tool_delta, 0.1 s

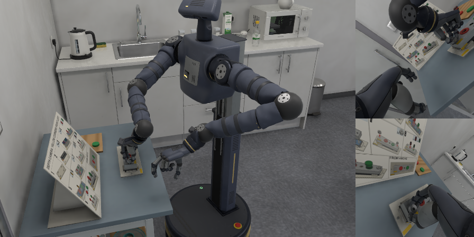R -230 833 1166, 0 100 0, -69 0 72, 14, tips 14 30 124, 24 59 125, 6 59 125, -10 43 56, -22 41 51. L -62 775 983, -25 94 -25, 95 29 13, 66, tips 15 -6 125, 24 -87 125, 7 -87 125, -10 -40 66, -21 -39 59. Base. Camera 897, -1 48 88, 100 2 0

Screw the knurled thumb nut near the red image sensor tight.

R500499500500499500486t501504499i500498499m500498499r500500500l500500500 L500500500500500500501t500500500i500501500m500500500r500500500l500500500 B500500500
